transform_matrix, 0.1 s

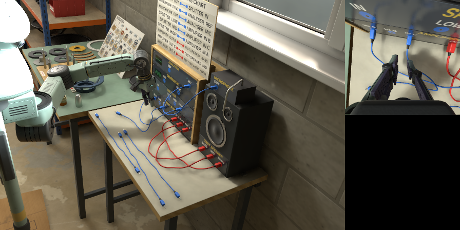R 797 200 96, 25 4 -97, 15 -99 0, 21. Base. Camera 69 -1115 954, 47 71 -52, 86 -51 7
matrix: 0.957 0.151 0.247 0.797 0.147 -0.989 0.036 0.200 0.250 0.002 -0.968 0.096; gripper: 0.021
base: 0.000 0.000 0.000

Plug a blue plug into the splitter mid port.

matrix: 0.919 0.320 0.232 0.785 0.312 -0.947 0.072 0.210 0.242 0.007 -0.970 0.100
